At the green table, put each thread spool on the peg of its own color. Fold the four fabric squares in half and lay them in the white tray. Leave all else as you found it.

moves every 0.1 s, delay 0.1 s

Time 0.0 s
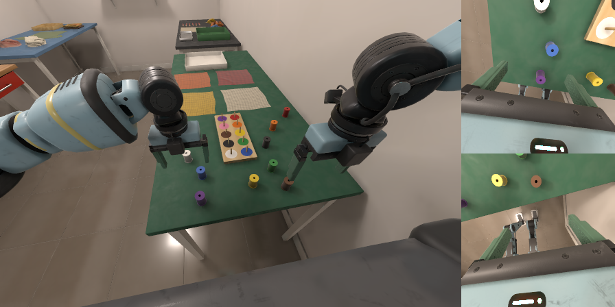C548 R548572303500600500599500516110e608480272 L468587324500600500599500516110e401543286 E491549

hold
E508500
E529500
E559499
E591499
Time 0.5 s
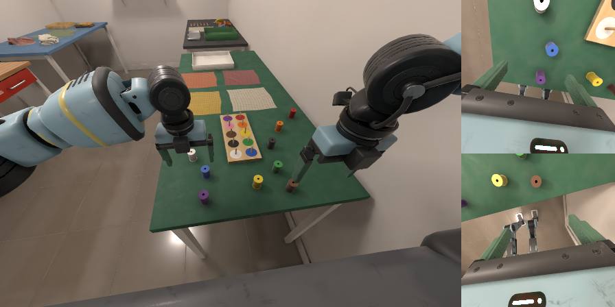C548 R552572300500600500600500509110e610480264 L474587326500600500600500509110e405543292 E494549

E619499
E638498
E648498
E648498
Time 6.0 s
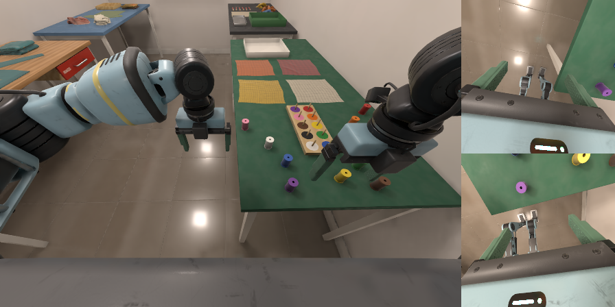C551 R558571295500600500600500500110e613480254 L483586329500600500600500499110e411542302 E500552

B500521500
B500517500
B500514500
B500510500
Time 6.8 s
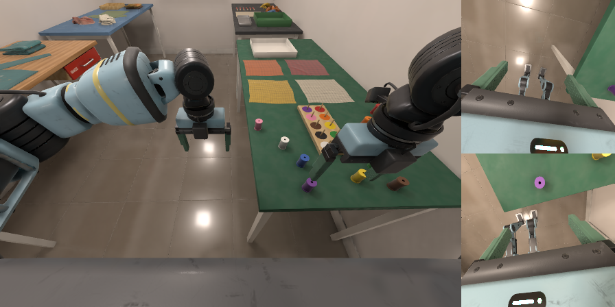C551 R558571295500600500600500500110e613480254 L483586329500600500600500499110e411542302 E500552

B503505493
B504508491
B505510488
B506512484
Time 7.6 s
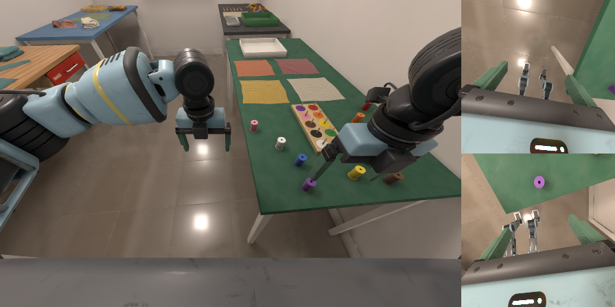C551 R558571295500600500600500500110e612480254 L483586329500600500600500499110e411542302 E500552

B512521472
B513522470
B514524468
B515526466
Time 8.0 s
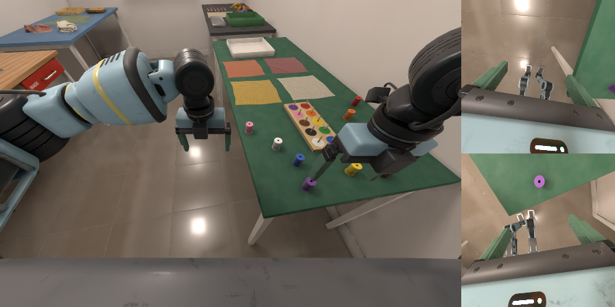C551 R558571295500600500600500500110e613480254 L483586329500600500600500499110e411542302 E500552

B516527464
B517528462
B518530459
B519531458
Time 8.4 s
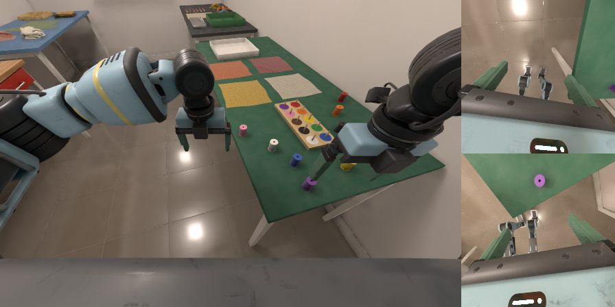C551 R558571295500600500600500500110e613480254 L483586329500600500600500499110e411542302 E500552

B519532457
B520533455
B521534453
B521535452
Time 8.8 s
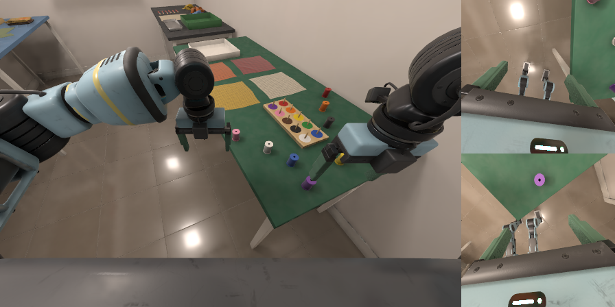C551 R558571295500600500600500500110e613480254 L483586329500600500600500499110e411542302 E500552

B522536451
B522537450
B522537450
B523537449
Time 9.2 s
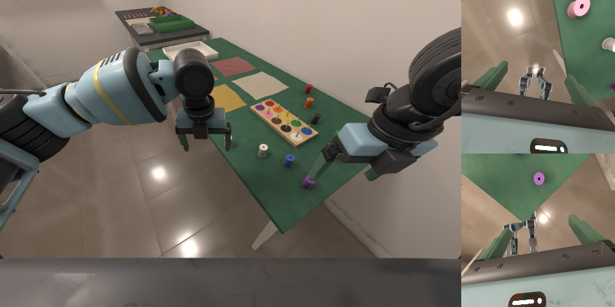C551 R558571295500600500600500500110e613480254 L483586329500600500600500499110e411542302 E500552

B524538448
B524539448
B524539448
B524539447
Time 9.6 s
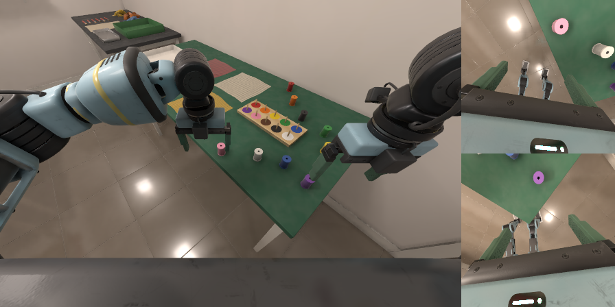C551 R558571295500600500600500500110e613480254 L483586329500600500600500499110e411542302 E500552

B523538447
B523538448
B523538448
B523538448
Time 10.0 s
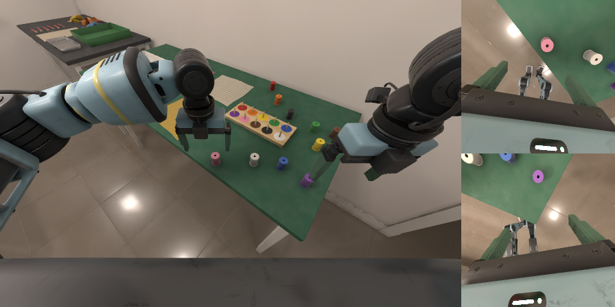C551 R558571295500600500600500500110e613480254 L483586329500600500600500499110e411542302 E500552

B523538449
B523537450
B522536451
B522536451
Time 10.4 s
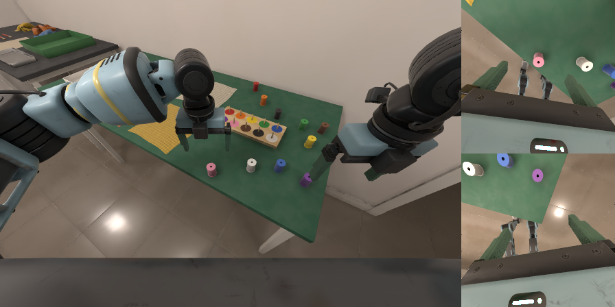C551 R558571295500600500600500500110e613480254 L483586329500600500600500499110e411542302 E500552

B521535452
B521534454
B520532456
B519531458
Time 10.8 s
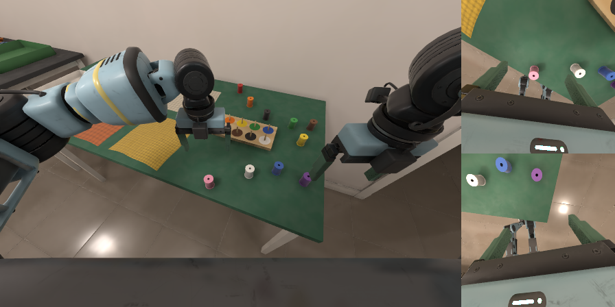C551 R558571295500600500600500500110e613480254 L483586329500600500600500499110e411542302 E500552

B518530459
B517530460
B516528462
B516526464
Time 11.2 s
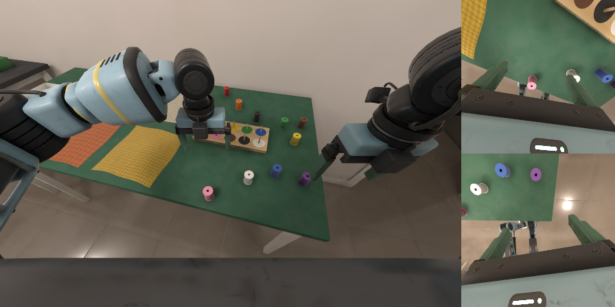C551 R558571295500600500600500500110e613480254 L483586329500600500600500499110e411542302 E500552

B515525467
B514524469
B512522471
B511519473
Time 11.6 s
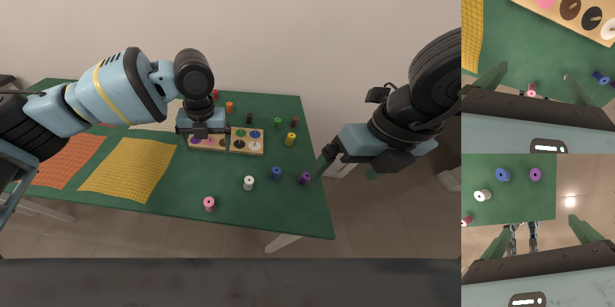C551 R558571295500600500600500500110e613480254 L483586329500600500600500499110e411542302 E500552

B510518476
B509516479
B509514481
B508513483
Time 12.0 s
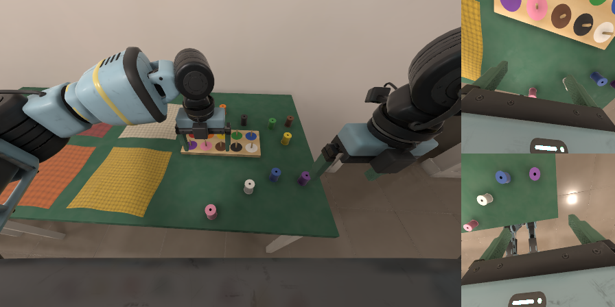C551 R558571295500600500600500500110e613480254 L483586329500600500600500499110e411542302 E500552

B506511486
B504508488
B503506491
B502504494
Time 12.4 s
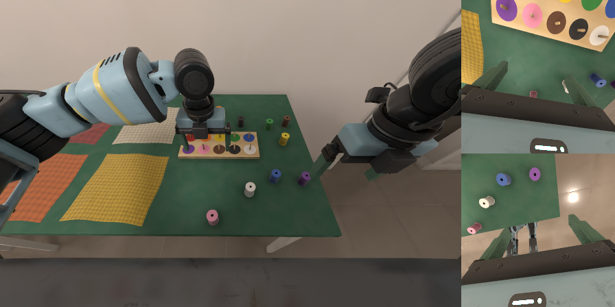C551 R558571295500600499600500500110e613480254 L483586329500600500600500499110e411542302 E500552

B501502498
hold
hold
hold
